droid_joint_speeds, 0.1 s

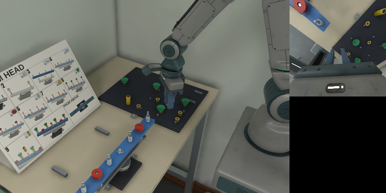R joints -18 15 -13 133 6 33 -46, 410 40 121, 0 0 -100, 72 -69 0, 22. Torso joints 566. Base. Camera 97 761 738, 40 -69 -60, -86 -51 2

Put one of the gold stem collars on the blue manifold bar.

[0.43, 0.14, 0.15, 0.16, 0.02, -0.30, -0.94, 0.73, 0.000, 0.000, 0.000, 0.00]
